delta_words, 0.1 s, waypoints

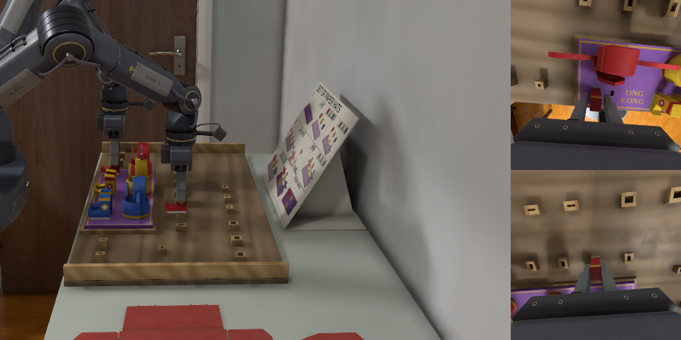R -146 562 1582, 1 100 0, 11 0 -99, 18. L -340 559 1830, -1 100 -1, 11 -1 -99, 29. Base. Camera 631, 1 30 95, 100 -4 0

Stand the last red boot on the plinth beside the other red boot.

R up 2 tipleft 1 close 4 L up 2 away 1 tipaway 1 tipright 1 B499499500
